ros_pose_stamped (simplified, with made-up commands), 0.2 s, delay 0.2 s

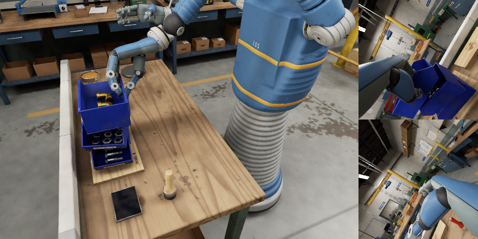R 684 -423 410, 73 68 4, 68 -73 0, 154, tips 26 -17 196, 37 167 198, 7 168 200, -22 169 194. L 866 154 295, 38 39 -84, -92 27 -29, 0, tips 27 -59 198, 37 -85 199, 7 -83 200, -22 -83 193. Camera 945 970 775, -28 -73 -62, -93 36 0
right_pose: {position: {x: 0.6843, y: -0.4231, z: 0.4102}, orientation: {x: -0.645, y: -0.253, z: -0.672, w: 0.263}}
right_gripper: {position: 0.1536}
right_thumb: {thumb_x: 0.0263, thumb_y: -0.0174, thumb_z: 0.1963}
right_index: {index_x: 0.0371, index_y: 0.1671, index_z: 0.1985}
right_middle: {middle_x: 0.0070, middle_y: 0.1679, middle_z: 0.1996}
right_ring: {ring_x: -0.0221, ring_y: 0.1685, ring_z: 0.1937}
left_pose: {position: {x: 0.8658, y: 0.1537, z: 0.2953}, orientation: {x: -0.604, y: 0.745, z: 0.034, w: 0.281}}
left_gripper: {position: 0.0000}
left_thumb: {thumb_x: 0.0267, thumb_y: -0.0588, thumb_z: 0.1976}
left_index: {index_x: 0.0369, index_y: -0.0846, index_z: 0.1990}
left_middle: {middle_x: 0.0068, middle_y: -0.0826, middle_z: 0.1997}
left_ring: {ring_x: -0.0216, ring_y: -0.0834, ring_z: 0.1934}

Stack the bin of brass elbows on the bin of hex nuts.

right_pose: {position: {x: 0.6835, y: -0.4240, z: 0.4104}, orientation: {x: -0.644, y: -0.253, z: -0.672, w: 0.263}}
right_thumb: {thumb_x: 0.0263, thumb_y: -0.0173, thumb_z: 0.1964}
right_index: {index_x: 0.0371, index_y: 0.1670, index_z: 0.1985}
right_middle: {middle_x: 0.0070, middle_y: 0.1678, middle_z: 0.1996}
right_ring: {ring_x: -0.0221, ring_y: 0.1684, ring_z: 0.1937}
left_pose: {position: {x: 0.8658, y: 0.1519, z: 0.2975}, orientation: {x: -0.603, y: 0.743, z: 0.030, w: 0.289}}
left_thumb: {thumb_x: 0.0273, thumb_y: -0.0867, thumb_z: 0.1875}
left_index: {index_x: 0.0358, index_y: -0.0708, index_z: 0.1934}
left_middle: {middle_x: 0.0078, middle_y: -0.0724, middle_z: 0.1947}
left_ring: {ring_x: -0.0218, ring_y: -0.0796, ring_z: 0.1916}
